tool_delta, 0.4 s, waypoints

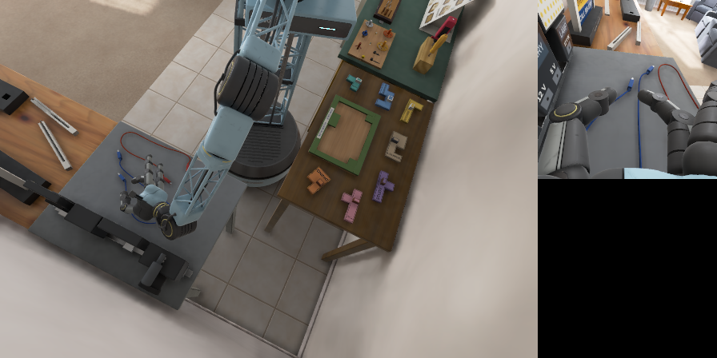R -354 1025 348, -72 44 54, 53 -15 83, 32, tips 0 -29 176, 30 122 159, 0 27 178, -30 122 159. Base. Camera 1113, 12 92 37, 99 -13 0

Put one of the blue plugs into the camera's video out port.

R487507562496505502501t500500500i500503497m500500500r500503497 B500500500
